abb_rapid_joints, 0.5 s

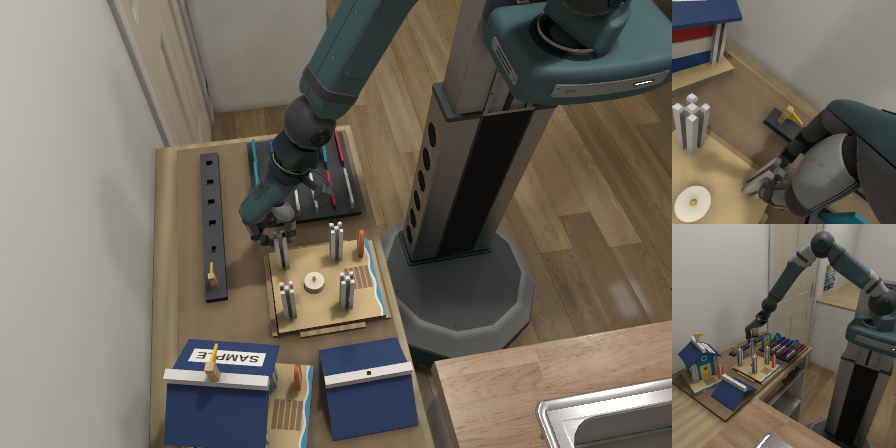R joints 73 49 100 5 20, 250 -546 984, 15 19 -97, 1 -98 -19, 7, tips 16 30 124, 16 59 124, 7 45 64. Torso joints 807. Base. Camera 733 -542 1741, -54 11 -83, 19 98 1
MoveAbsJ [73.3,48.6,99.8,4.7,19.6], vmax, fine, tool0;
g_MoveTo 7.3;
Set_thumb [15.8,29.6,124.2];
Set_index [15.8,59.3,124.5];
Set_middle [6.8,44.5,63.7];
Set_torso [807.3];
Set_base [0.0,0.0,0.0];

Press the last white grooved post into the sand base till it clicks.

MoveAbsJ [73.2,50.0,99.3,4.4,19.7], vmax, fine, tool0;
g_MoveTo 0.0;
Set_thumb [17.4,50.2,118.4];
Set_index [18.6,43.8,119.6];
Set_middle [6.8,44.4,63.5];
Set_torso [806.2];
